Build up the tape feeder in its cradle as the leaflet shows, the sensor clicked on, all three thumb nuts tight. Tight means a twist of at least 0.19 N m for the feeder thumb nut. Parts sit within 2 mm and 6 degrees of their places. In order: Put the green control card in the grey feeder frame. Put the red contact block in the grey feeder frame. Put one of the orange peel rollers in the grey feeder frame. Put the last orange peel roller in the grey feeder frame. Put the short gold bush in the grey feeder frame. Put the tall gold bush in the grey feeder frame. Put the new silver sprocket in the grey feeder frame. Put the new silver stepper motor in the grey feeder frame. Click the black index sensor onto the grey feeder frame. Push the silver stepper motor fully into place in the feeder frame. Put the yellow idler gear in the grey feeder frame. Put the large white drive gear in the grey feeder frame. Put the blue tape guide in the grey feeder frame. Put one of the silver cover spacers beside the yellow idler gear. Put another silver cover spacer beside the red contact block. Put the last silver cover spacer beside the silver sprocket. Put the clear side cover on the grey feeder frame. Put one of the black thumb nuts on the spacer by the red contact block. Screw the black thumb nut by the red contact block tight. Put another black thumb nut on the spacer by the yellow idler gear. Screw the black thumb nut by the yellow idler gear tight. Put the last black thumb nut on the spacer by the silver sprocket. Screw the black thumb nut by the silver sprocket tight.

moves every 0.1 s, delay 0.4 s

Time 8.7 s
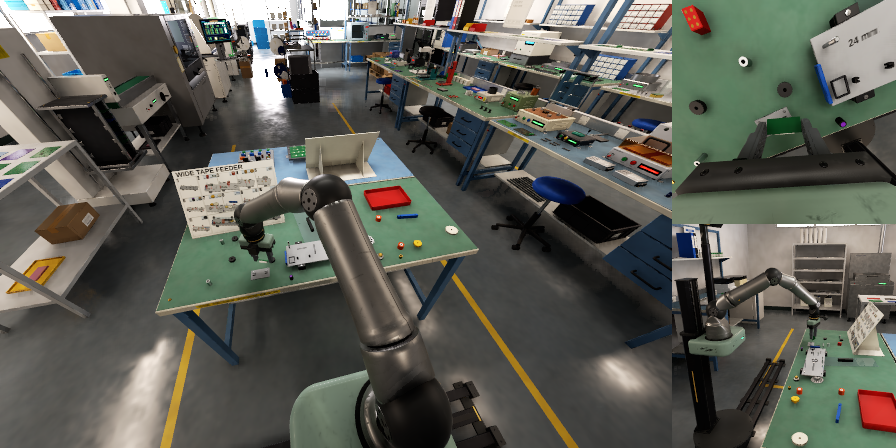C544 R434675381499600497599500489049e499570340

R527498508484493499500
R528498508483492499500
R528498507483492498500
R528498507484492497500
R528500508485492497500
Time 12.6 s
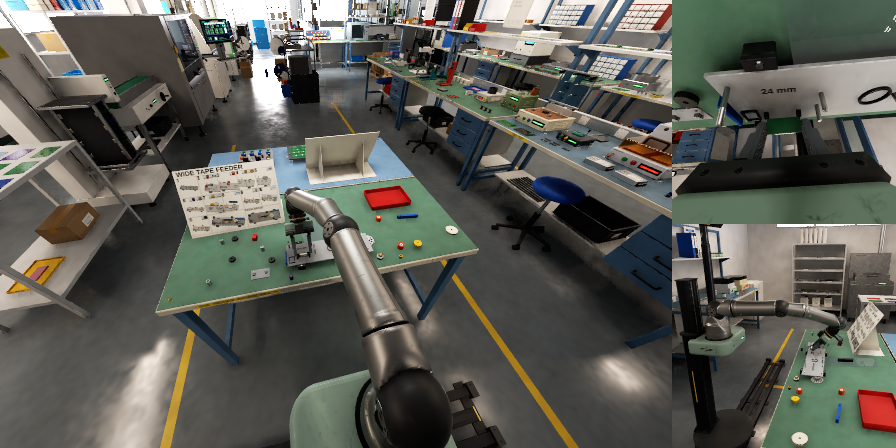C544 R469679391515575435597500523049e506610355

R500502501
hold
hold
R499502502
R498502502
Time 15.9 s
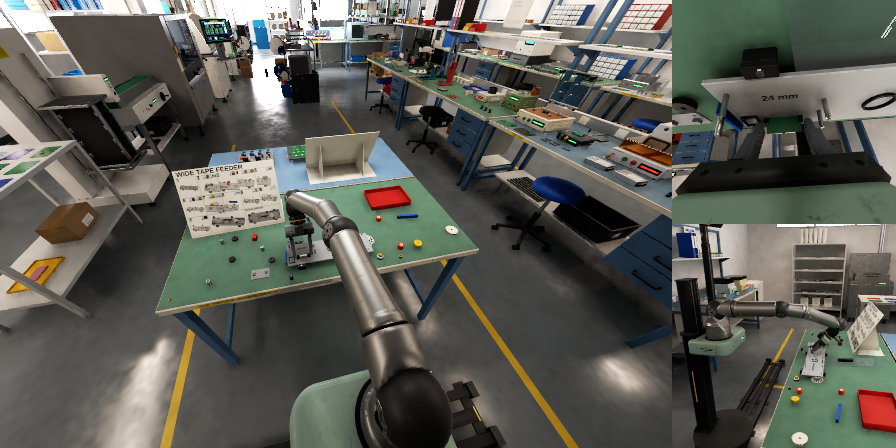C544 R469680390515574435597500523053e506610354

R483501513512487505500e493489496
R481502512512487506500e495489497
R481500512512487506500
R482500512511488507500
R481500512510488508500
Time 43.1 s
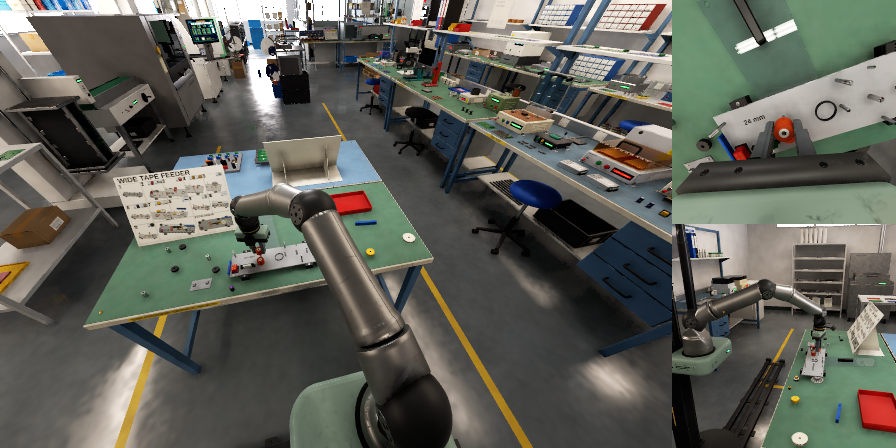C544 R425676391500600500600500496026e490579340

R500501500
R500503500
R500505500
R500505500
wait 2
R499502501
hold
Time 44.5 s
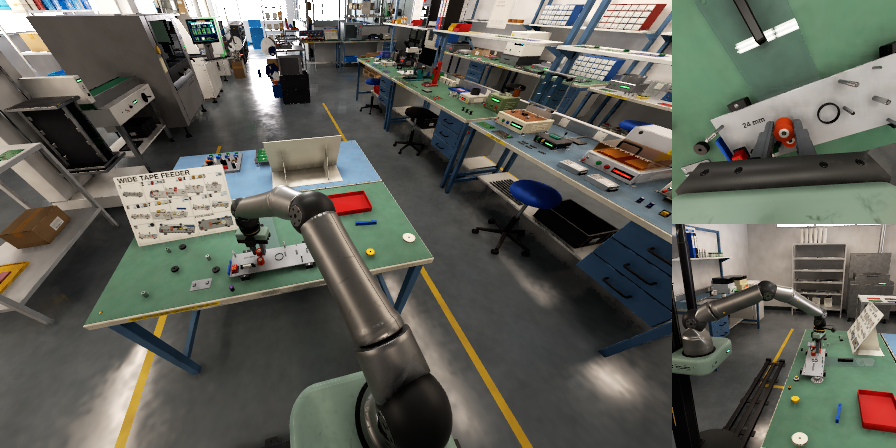C544 R425678391500600500600500496026e490581341

hold
hold
R501506499
R500512499e500510505
R500515500
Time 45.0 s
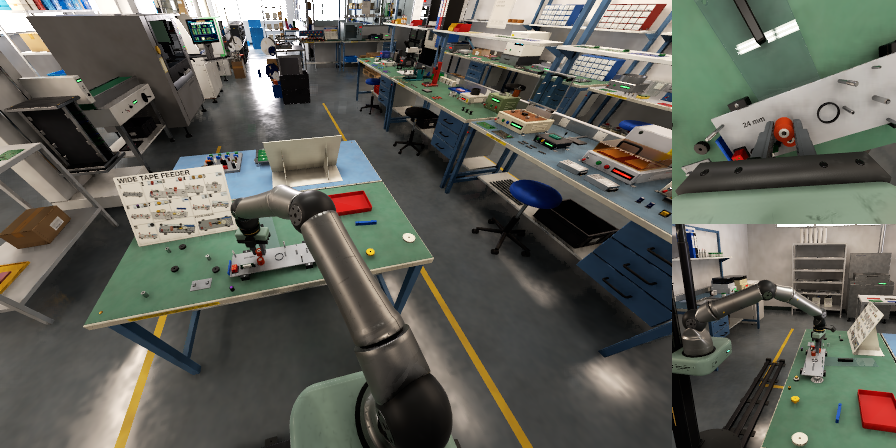C544 R425678391499600501600501496026e490580340

R500514500
R500508500
hold
hold
R500500499500500500514
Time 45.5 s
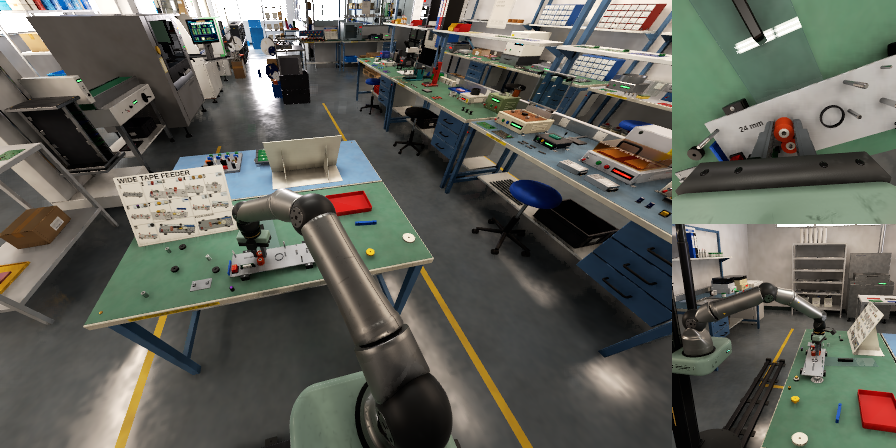C544 R425683391500600500600500496026e490583342

R500500500500500500507
hold
hold
hold
hold
hold
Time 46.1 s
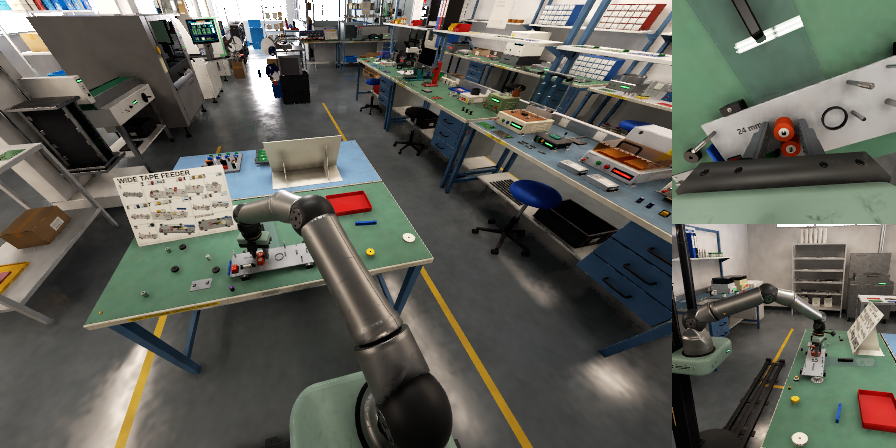C544 R425684391500600501600500496033e489584342

R501487499
R502476498501500500500
R507480492508502499500
R514491484514504499500
R517496480517504499500
R518499480517504498500
R517500480517505498500
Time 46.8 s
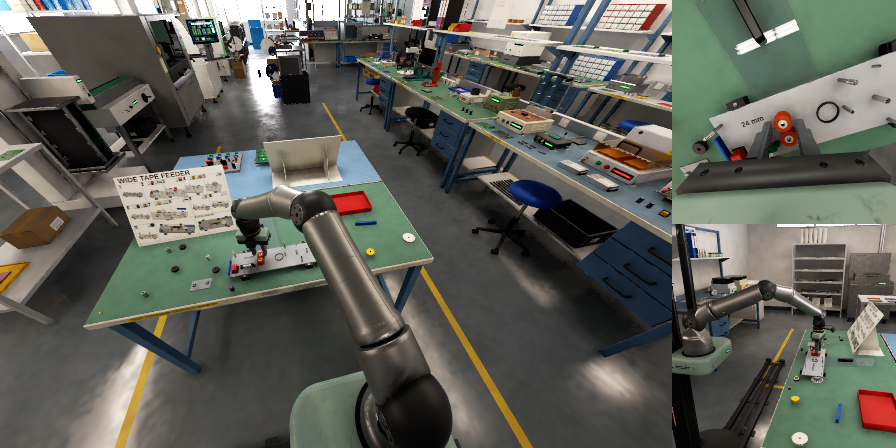C544 R426678391500600503600500496033e490580341

R518499480517505498500
R518499480517505497500e473482455
R518500480517505497500
R518499480517505496500
R517498480517505496500
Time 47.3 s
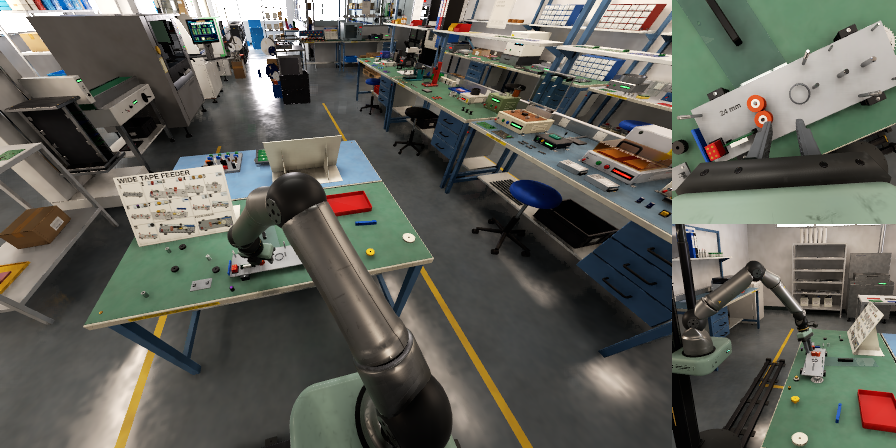C544 R435677381503595531599500488033e486559324

R518498480517505496500
R518498480517505495500
R518498479517505495500
R518500479518504495500
R518505479517504495500
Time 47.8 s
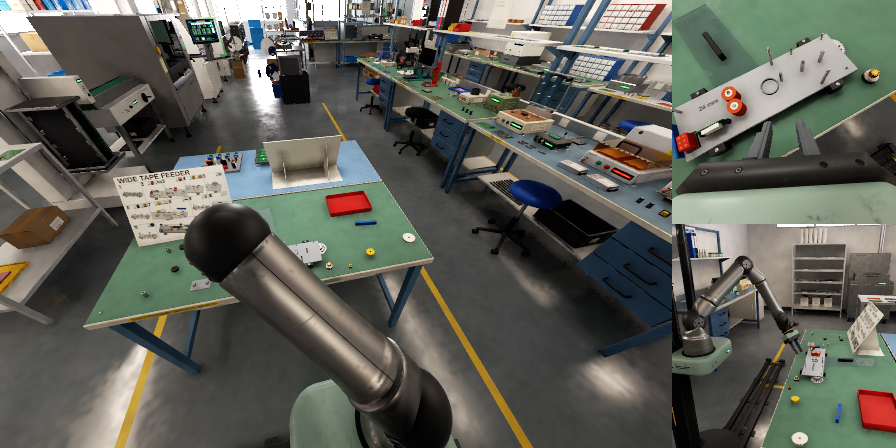C544 R446676368513578562598501478033e469554297

R516511481516505495500
R511519488510503497500
R504524495504501498500e480533484
R501519499e484528480
R499511499500500500500e491518483
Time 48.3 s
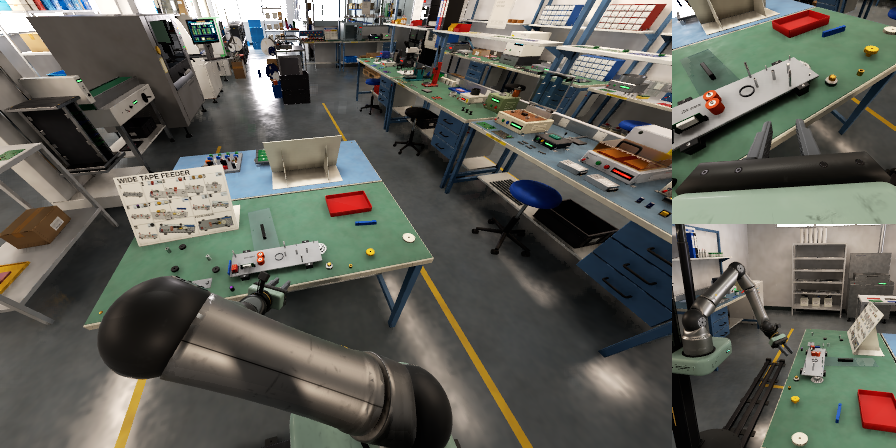C544 R456677357525553581596500470033e455562275

R500504500e496508491
hold
hold
hold
hold
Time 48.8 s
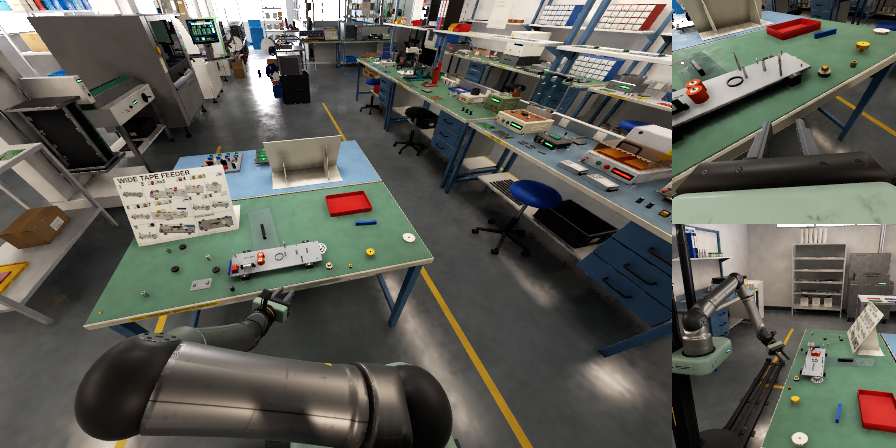C544 R458685354528547584595500469033e446577265

hold
R513500503498503501500e501499501
R528499506496507501500e501499502
R540498509495509502500e501498505
R547498511495511503500e502497511
R551498512494513503500e502497516
R551498511494512503500e501500515
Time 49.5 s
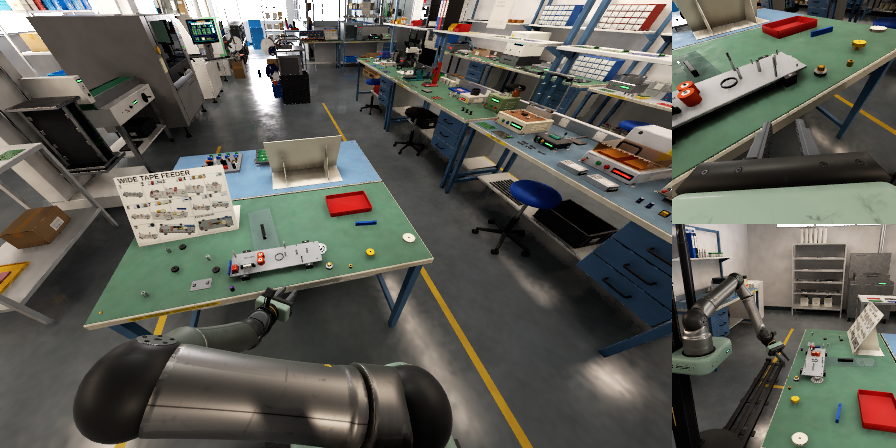C544 R460686355529548583594500467033e446578264

R542498509495510502500e498506508
R531498507496508502500e496509503
R519499504498505502500
R511499502
R505500501499501500500
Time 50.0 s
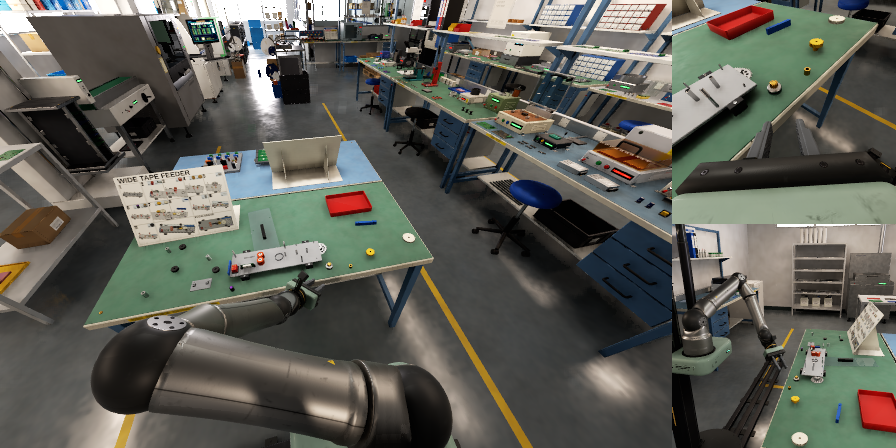C544 R488685361543559568584500446033e446577270

hold
hold
hold
hold
hold
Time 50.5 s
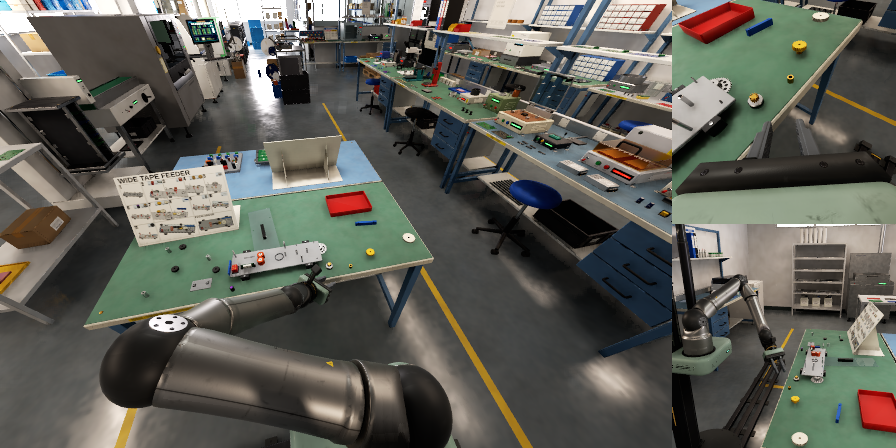C544 R496684363546562563580500441033e445580271

R501487502499500501500e505489497
R502474506497499502500e514472502
R505472515492497506500e528453523
R508477523487496509500e547440548
R510484526486495509500e558442557
R509491525487494508493e563454556
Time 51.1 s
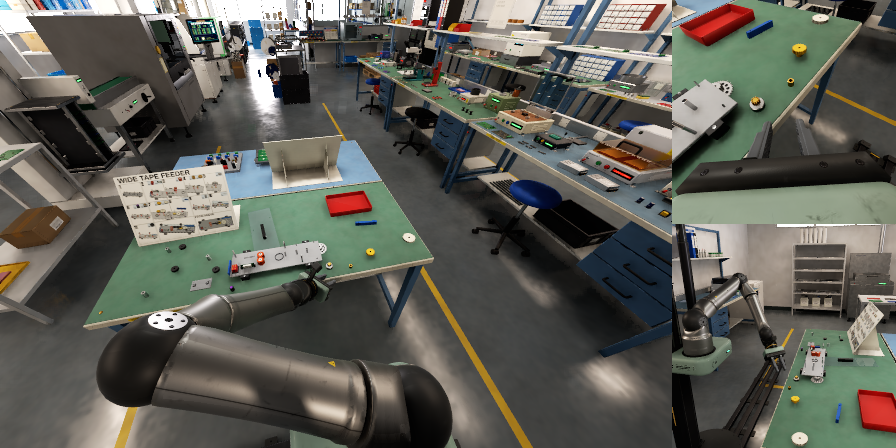C544 R496680364546563563581500441033e446577271

R508495525489491507500
R509496526490487506500
R508498525491485505500
R508498525492484504500
R507499523493483502500e557494530
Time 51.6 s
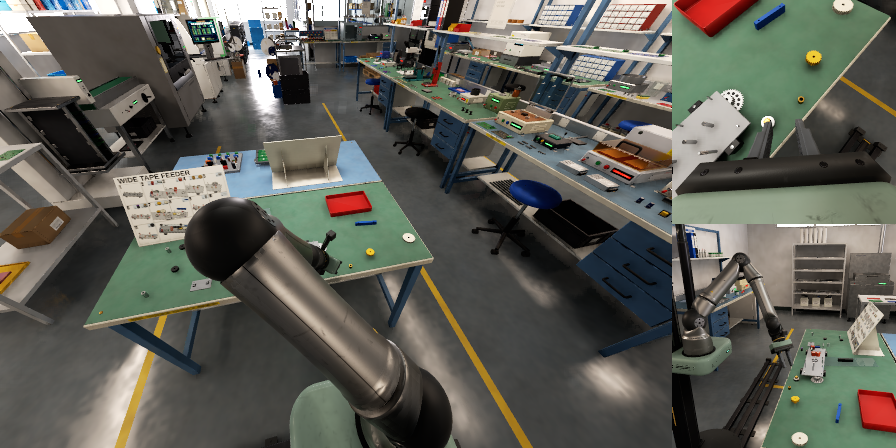C544 R501671376530582549586500449026e472550295

R508499522494483502500e552499525
R507500521495482502500e555502524
R508500521495481501500e558505523
R509500521495481500500e557510521
R508501520496482500500e554514519
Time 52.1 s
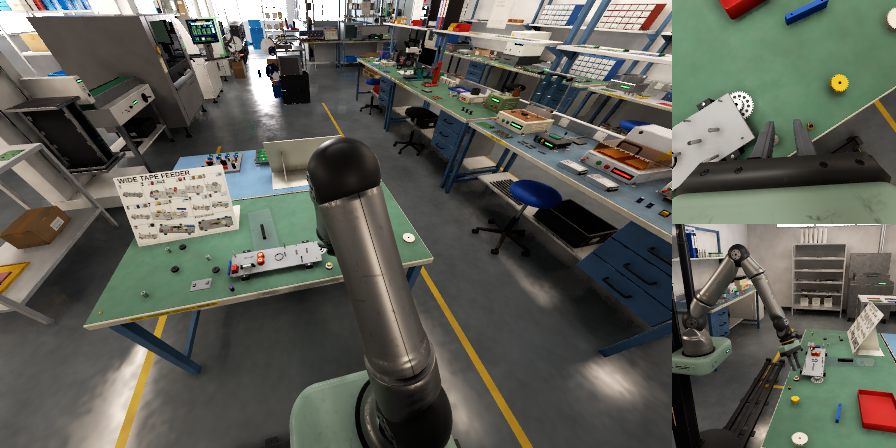C544 R505670390510590542597499477026e505541315

R507500519496482500500e550517517
R507500520497481500500
R507500520497481500500
R507501518497482500500
R508501518497481499500
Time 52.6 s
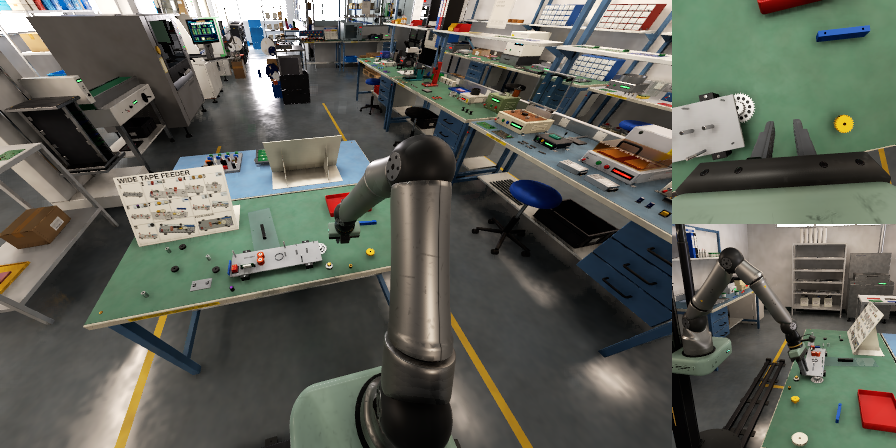C544 R509670402496594535599499512026e535545327

R508501518498481499500
R507501518498482499500
R507501518498482498500
R507501518498481498500
R508501518498481498500
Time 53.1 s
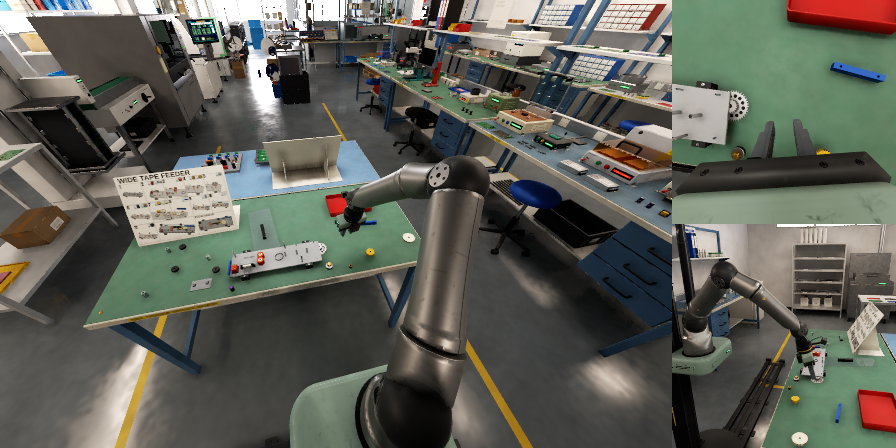C544 R513670412487596525588500547026e557557335

R508501518499482498500
R507501518499482498500
R508501518499481498500
R508501518499481498500
R508501518499482497500
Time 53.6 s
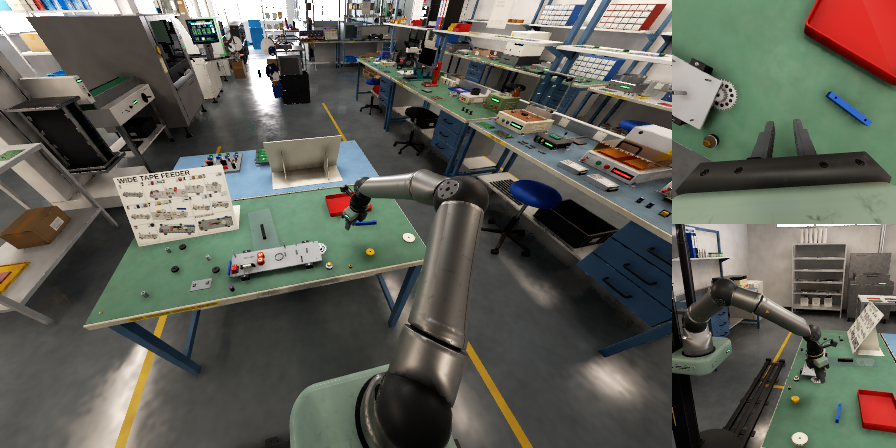C544 R517670421482597516569500572026e566572341

R507500519499482497500e491525512
R508501519499482497500
R509501518500482497500
R508501518500482497500
R508501519500482497500
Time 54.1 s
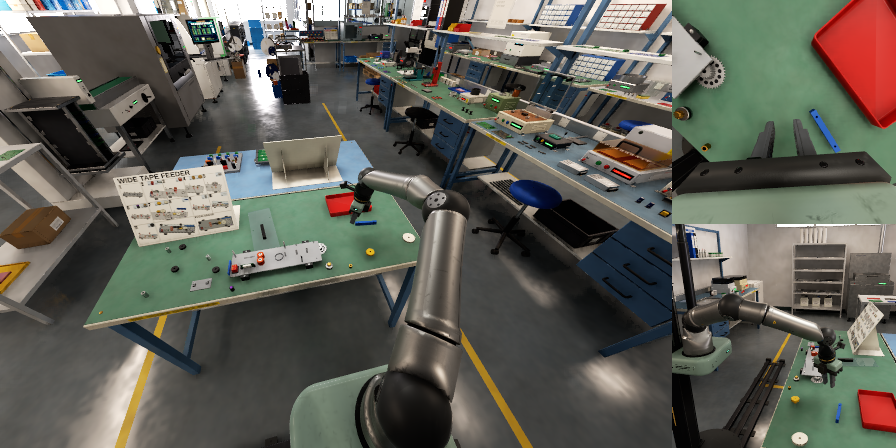C544 R521670431482598507539500592026e565585348

R507504517500483498500
R506506513500487498500
R505508508501492498500
R502509504
R501506501
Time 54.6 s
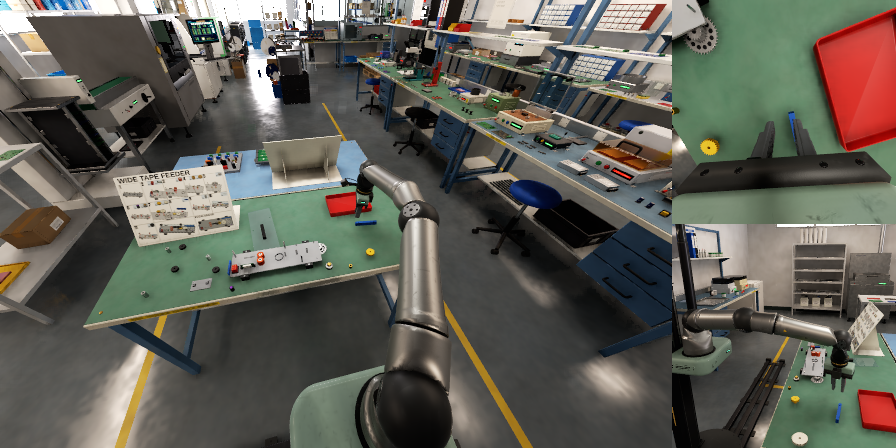C544 R526671443486599500501500600026e555599355

R500503500500500500500
R500500500
hold
hold
hold
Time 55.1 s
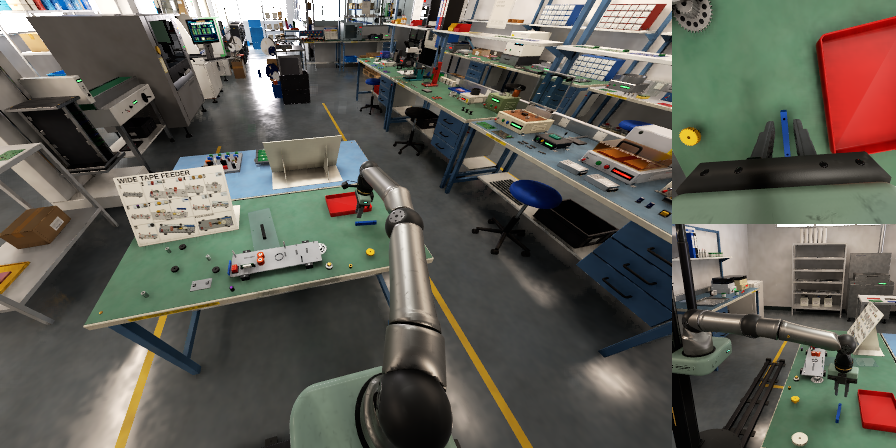C544 R528675446488599499490500600026e548606357

R498513500
R497526500
R498530500
R499527500
R499520500
R499511501
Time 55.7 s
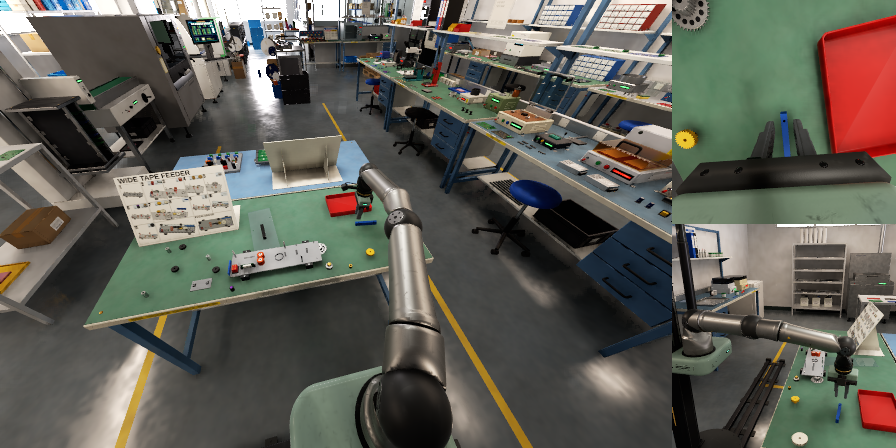C544 R527679446488599499490500600026e548608358

R500504500
hold
R501500500
R501500500500500500474
hold
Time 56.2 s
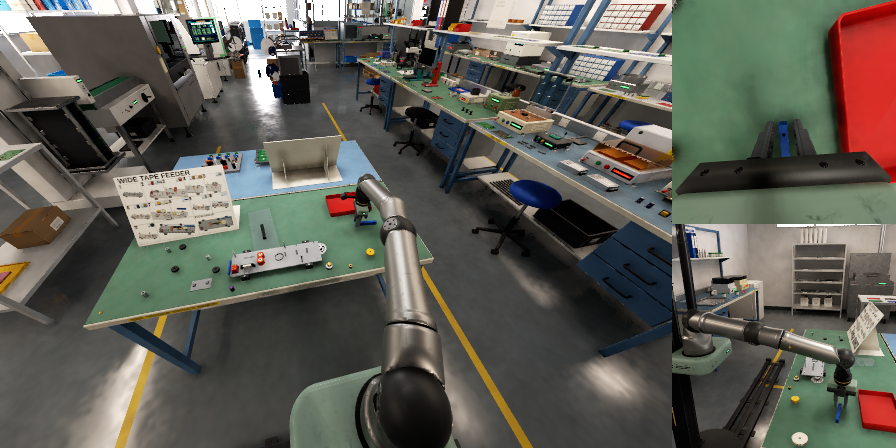C544 R526689446488599499490500600026e546615358

hold
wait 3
R498488499
R493476498500502500500
R479474495500506500500
R463480493500509500500e498479499
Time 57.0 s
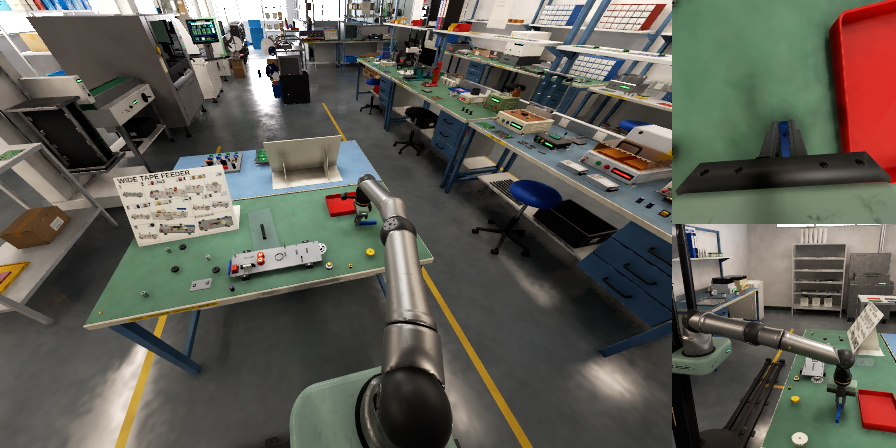C544 R527689446488599499490500600012e546615358

R453488491500511500500e493484499
R450495490500512501500
R450499489500513501500
R451499490500513500500
R451500490499512500500
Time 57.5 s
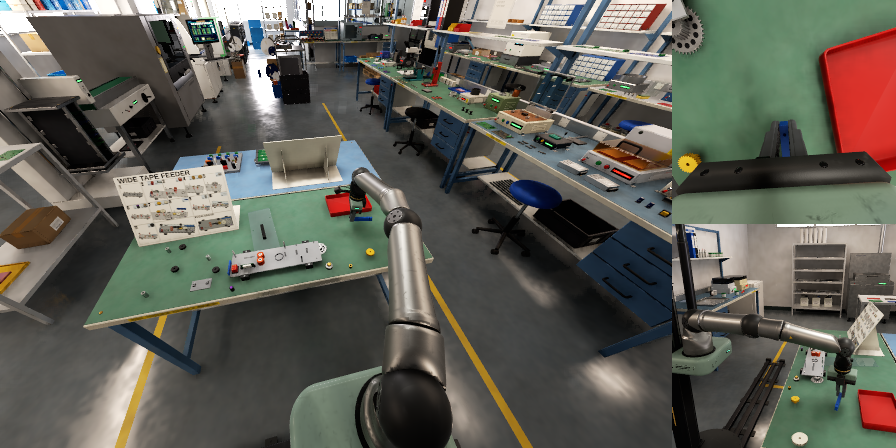C544 R520681444488599500497500600012e547606357

R450500490500512501500
R451500489500513501500
R451500489500513500500e472501500
R450500490500513500500
R451501490500512500500
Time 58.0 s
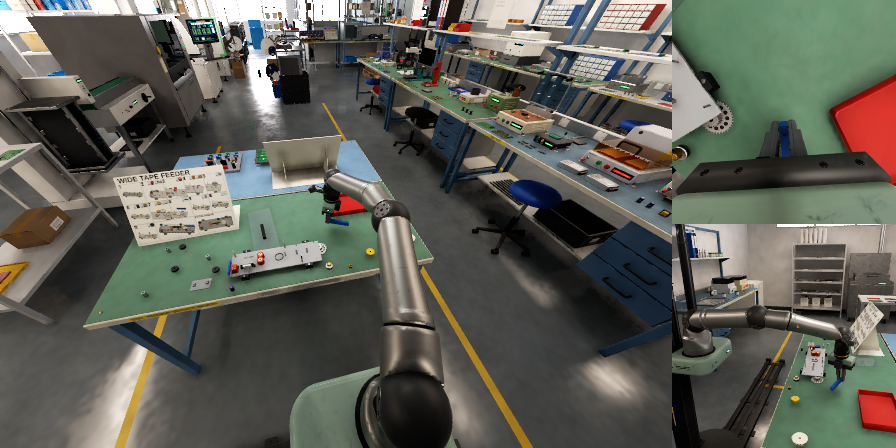C544 R490678438488599503523500597012e536600357

R451501490500512500500
R451504490500513500500
R455511490501512500500
R462518492501510500500
R477521495500506501500
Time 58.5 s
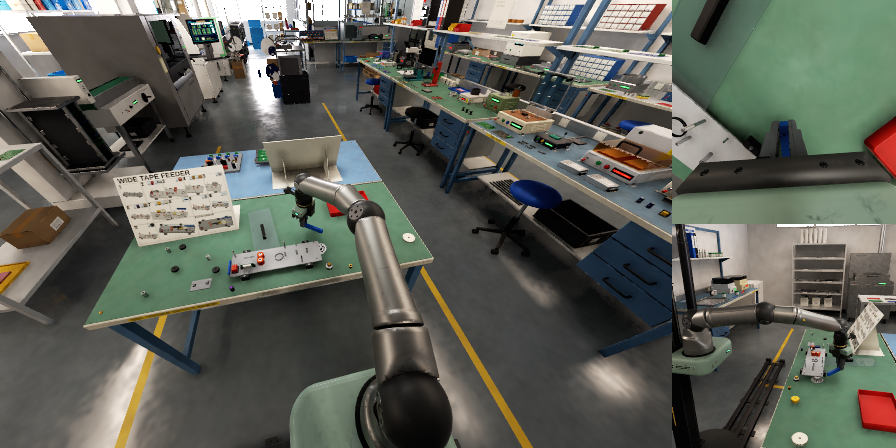C544 R462678432488599506546500589012e519600357

R491519498
R499513500
R499508500
R499504500
hold
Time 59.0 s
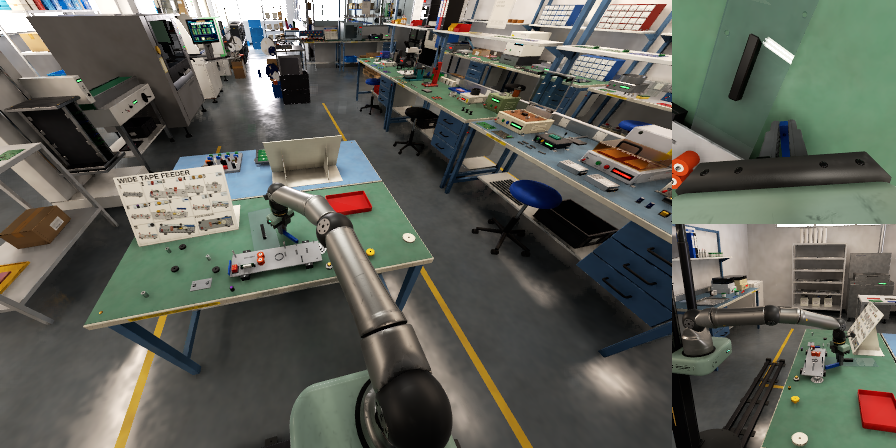C544 R440686427490599508563500578012e501608353

hold
R502501496500503500500
R504500491500506500500
R506500487500508500500e518481504
R508500486500509500500
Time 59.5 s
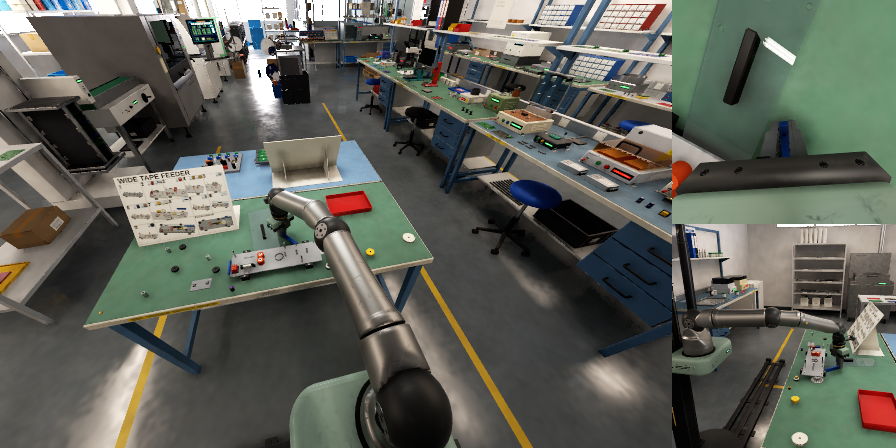C544 R440690427489599508563500578012e500611353

R509500486500509500500
R509500485499509500500
R510500483499507500500
R510500481499504499500
R509500485
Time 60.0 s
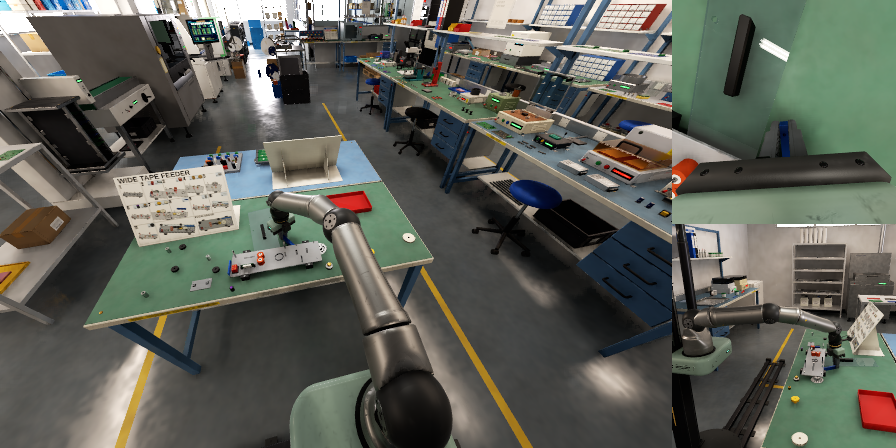C544 R442690422490599510572500570012e507602354

R507500491
R505500496499498499500
R503500499499496499500
R500500502499494500500
R498500503500492500500
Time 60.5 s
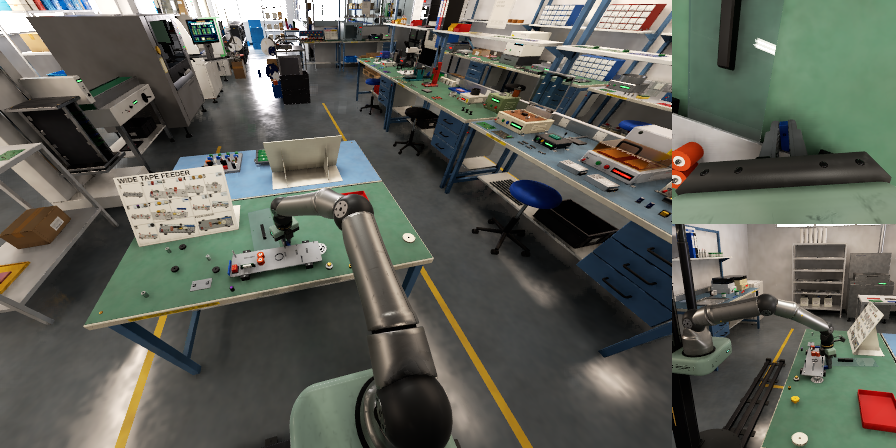C544 R447690414491599511579500562012e513592354

R496500505500491500500
R494500505500490500500
R495500504501490500500
R494500505501490500500
R494500504500491500500
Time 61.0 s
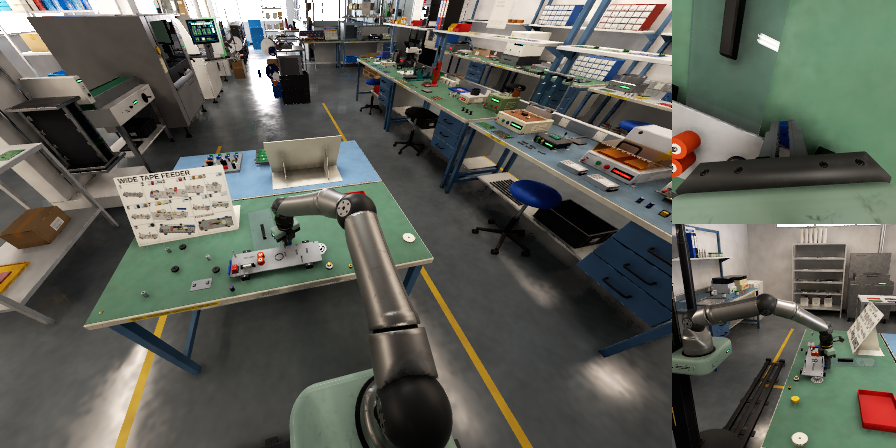C544 R448690413491599509573500568012e515592354

R495500504500491501500
R495500503500491501500
R495500505500491500500
R494500507501491500500
R494500509501491500500
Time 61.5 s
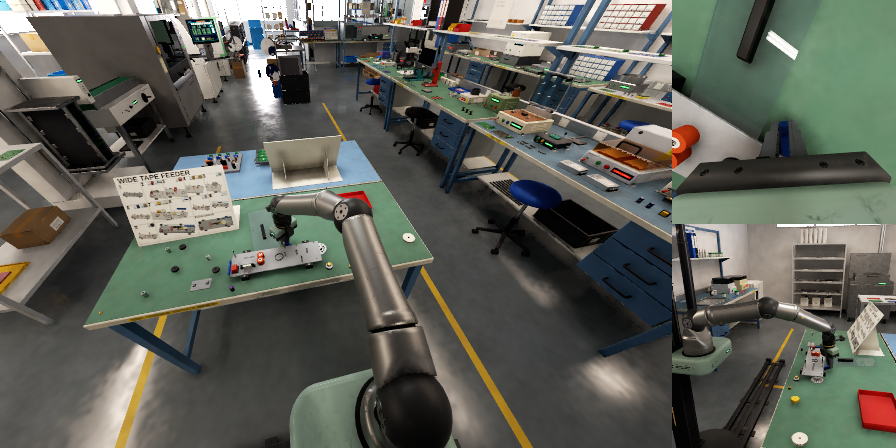C544 R445690415490599508561500579012e513596355

R493500513500492500500
R494500518500494501500
R499500518501496501500
R502501514
R499501506
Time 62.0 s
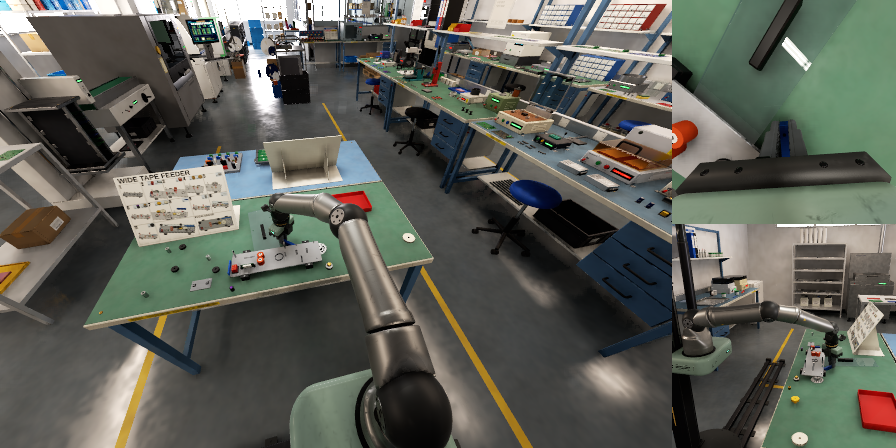C544 R442690418489599506546500589012e510601355

R494501500500501500500
R493500499
R494500498500501500500
hold
R500500500501501501500
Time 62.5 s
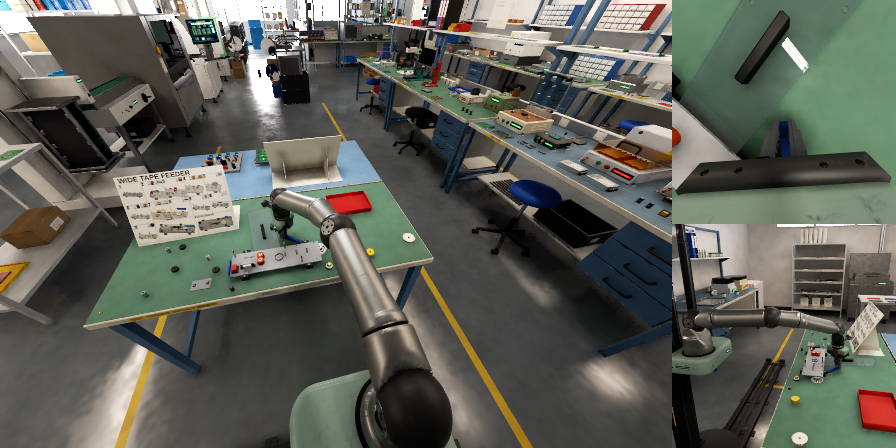C544 R441689425488599505540500592012e503610354

hold
R500501500500500500500
R499501500
hold
R500500500500500501514
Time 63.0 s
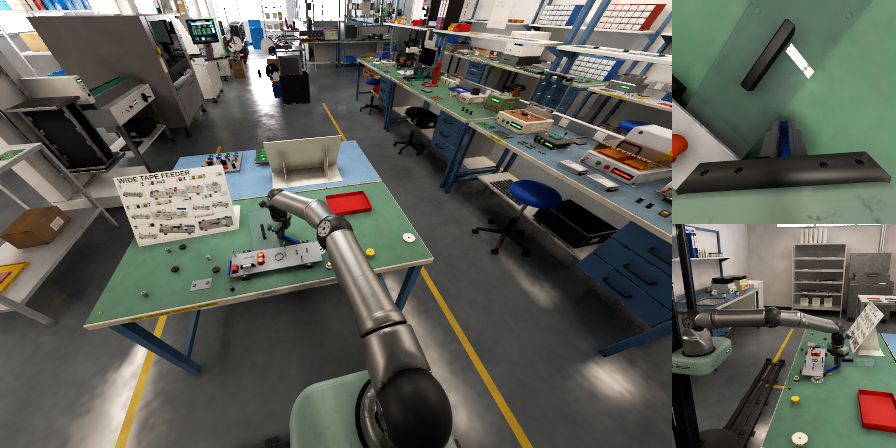C544 R439690424488599505541500591012e502610354

R500500500500500500508
hold
hold
hold
hold
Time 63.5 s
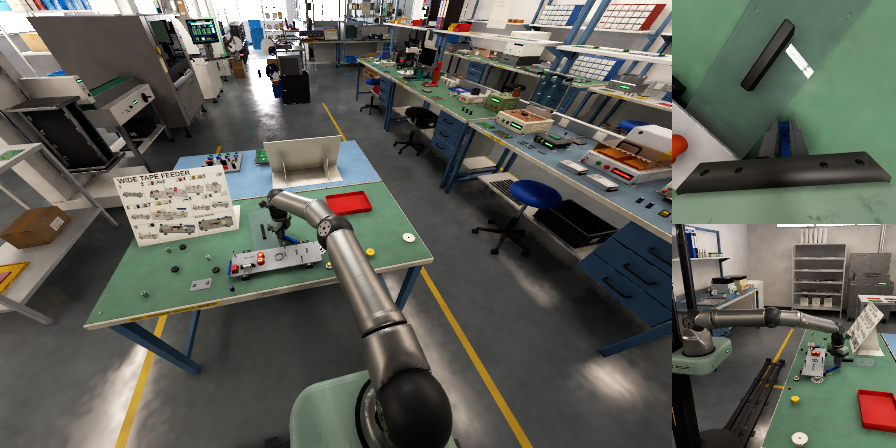C544 R439690424488599505542500591014e502610354

hold
R500487500
R501473500500501500500e506485501
R505467500500507500500
R508469499499513499500
R510477499499516499500
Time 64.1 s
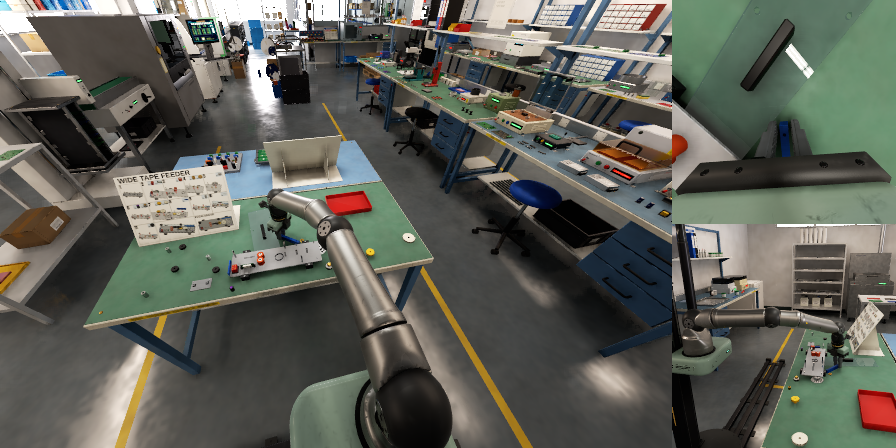C544 R439689424488599505542500591020e502610353

R511488499499517499508
R511496498499518499500
R510498498499518499500
R511499498498517499500
R511499498498517499500
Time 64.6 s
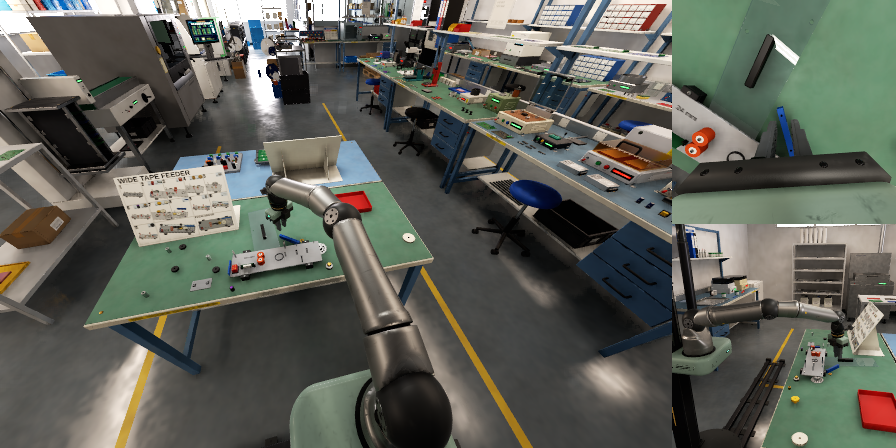C544 R443674424490599507559500581020e506599353

R511499498498518499500
R511499498499518499500
R511499498499517499500e507496501
R510499498498517499500e506499501
R511500498498518499500e503496500
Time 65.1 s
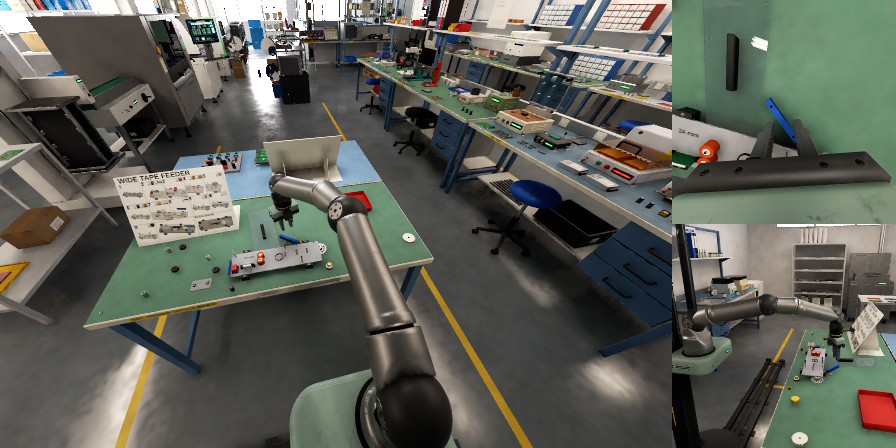C544 R448673423494600507581500559028e509593353

R511499498498518499500
R511499498498517500500
R511499498498517500500
R510499498498517500500
R510499498499517500500
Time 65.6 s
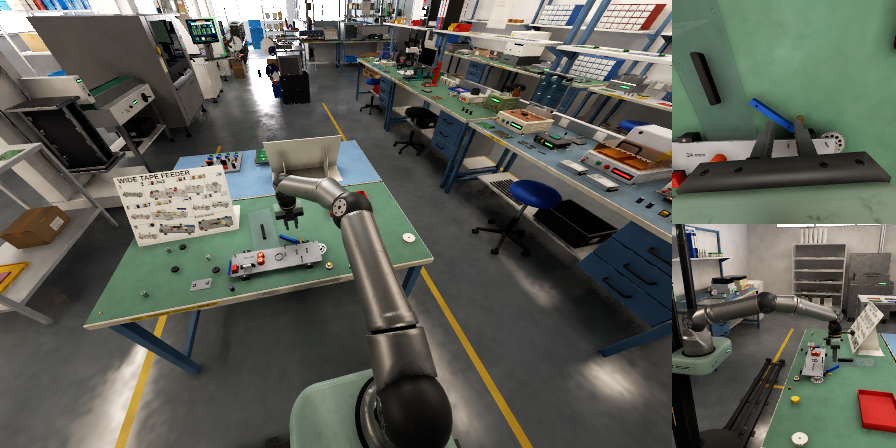C544 R455673422499600505597500524028e512590353

R510500498499518500500
R510501498498517500500
R508504498498514500500
R506506499499510500500
R503507499500505500500
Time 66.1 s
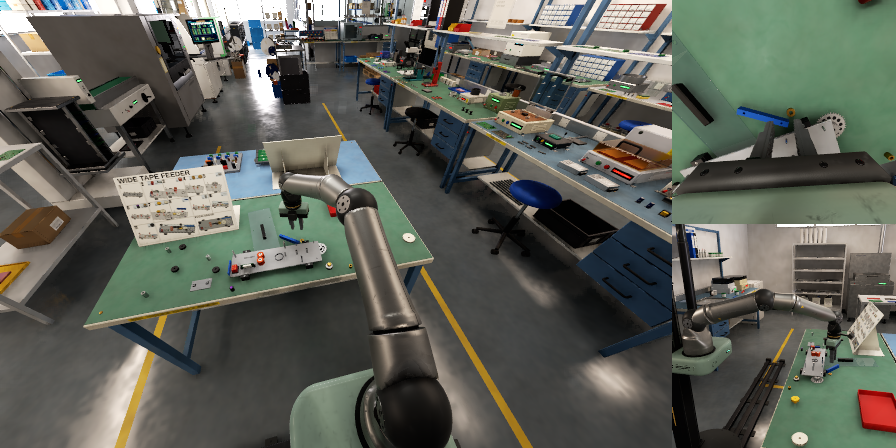C544 R461672421500600502599500490028e514587352

R501508500
hold
hold
hold
hold
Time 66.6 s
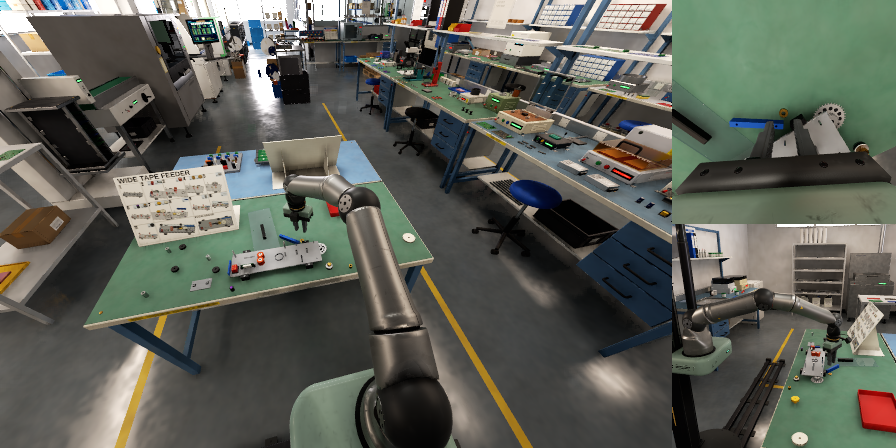C544 R464674420500600500596500471028e516586352

hold
R499513499
R499526499
R499531500e500519505
R500527500
R501520500
R500511500
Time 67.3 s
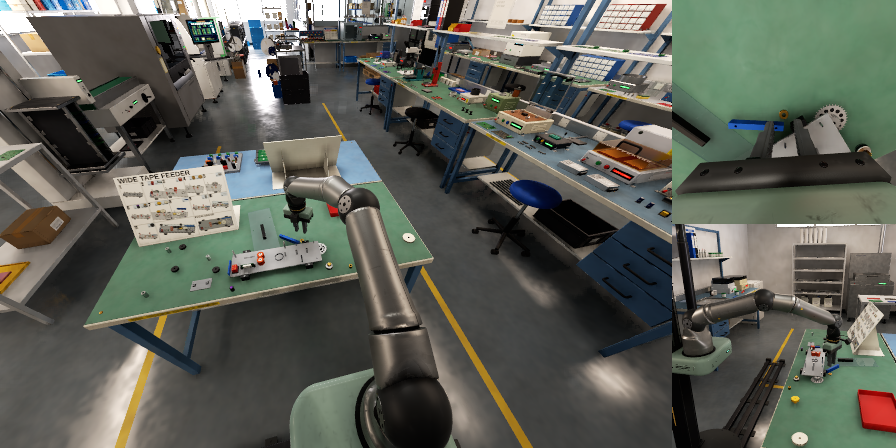C544 R464676420500600501596500471028e515588353

R500504500
hold
R500500500
R500500500500500500473
hold
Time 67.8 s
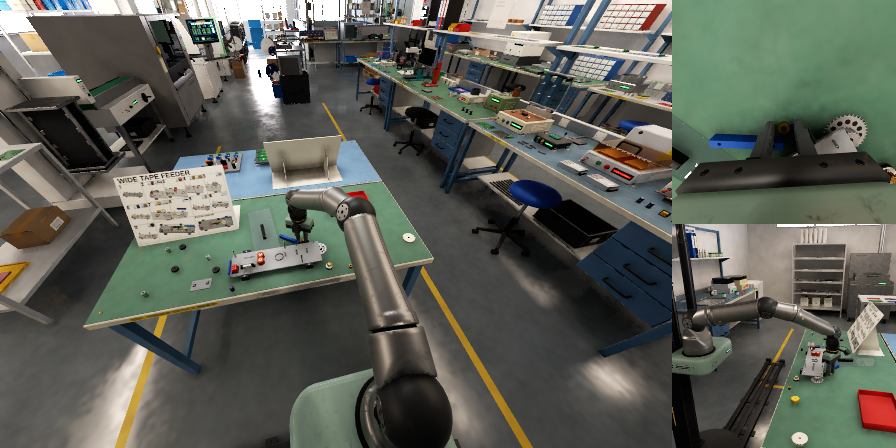C544 R464690420500600500596500471028e515595355

R500500500
hold
hold
hold
R500487500
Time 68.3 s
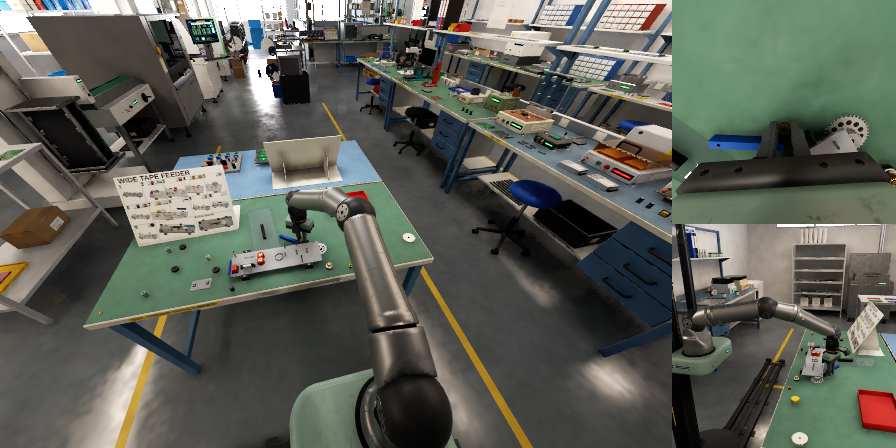C544 R464691420500600500596500471017e515595355

R501474497
R505465487
R510465475
R514473463e526455485
R516485458e525460484
R514498466
R509507477
